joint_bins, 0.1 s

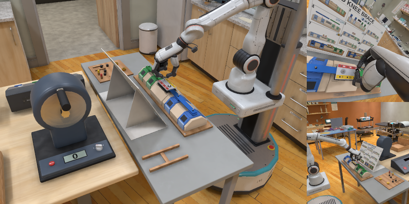R joints 4 -12 126 -28 35 21, 553 -54 115, 2 0 -100, 94 -35 2, 3, tips 24 49 155, 26 83 156, 9 63 92, -15 60 82, -31 59 74. Torso joints 321. Base. Camera 1107 1013 825, -34 -73 -59, -91 41 2

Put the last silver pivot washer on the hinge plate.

128 128 129 128 127 128 0 128 128 128 128 128 128 128 128 128 127 128 127 128 128 128 128 128 128 128
